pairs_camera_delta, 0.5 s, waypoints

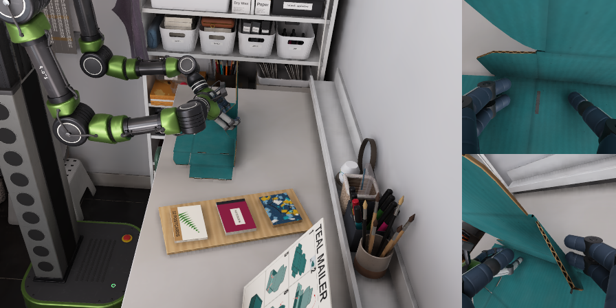R -1 -136 1475, 63 10 77, 42 80 -44, 60, tips 0 -39 138, 12 38 139, -12 39 138. L -14 -142 1714, 63 59 51, 0 65 -76, 73, tips 0 46 146, 12 -43 147, -12 -45 146. Base. Camera 923, 5 -80 -59

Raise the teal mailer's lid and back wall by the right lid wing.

R: position x=+104 y=+31 z=+19 rotation rx=+2.4 ry=-8.6 rz=+15.7 grip=-5 thumb thumb_x=+0 thumb_y=+0 thumb_z=+0 index index_x=+0 index_y=+0 index_z=+0 middle middle_x=+0 middle_y=-9 middle_z=-1 | L: position x=-2 y=+14 z=+8 rotation rx=+1.5 ry=-0.7 rz=+1.4 grip=+8 thumb thumb_x=+0 thumb_y=+11 thumb_z=+0 index index_x=+0 index_y=+0 index_z=+0 middle middle_x=+0 middle_y=+6 middle_z=+0 | base forward=+0 left=+0 turn_left=+0.0
